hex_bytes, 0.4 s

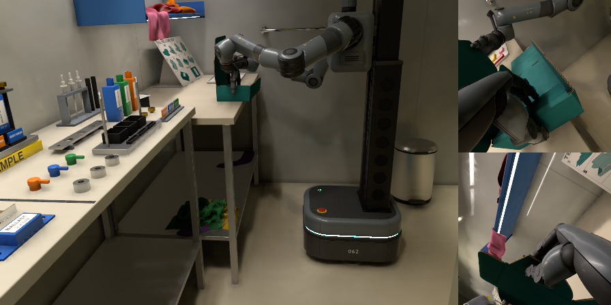R -20 213 2075, -18 -21 -96, -98 -5 19, 0, tips 17 37 123, 24 50 125, 6 50 124, -13 49 121. L 10 333 1817, 0 100 3, -20 3 -98, 53, tips 17 -15 124, 27 -84 125, 6 -84 125, -15 -78 121. Base. Camera 1187, -2 33 94, 100 5 0

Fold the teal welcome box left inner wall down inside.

800800800800800800FFC8008008008008008008008008008008008007FD7FD84B8008008008298017CB8008008008008008008008027D47F9800800800
